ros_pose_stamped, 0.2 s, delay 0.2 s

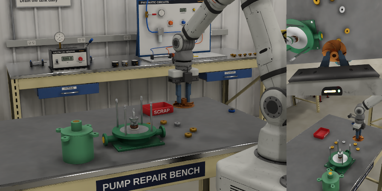R 521 -43 164, 0 0 -100, -32 -95 0, 27. Camera -557 1069 544, 74 -63 -23, -65 -76 -2
pose: {position: {x: 0.5208, y: -0.0433, z: 0.1636}, orientation: {x: 0.986, y: -0.164, z: 0.001, w: 0.000}}
gripper: {position: 0.0274}

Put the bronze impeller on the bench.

pose: {position: {x: 0.4691, y: -0.1191, z: 0.0983}, orientation: {x: 0.986, y: -0.165, z: 0.001, w: 0.002}}
gripper: {position: 0.0161}
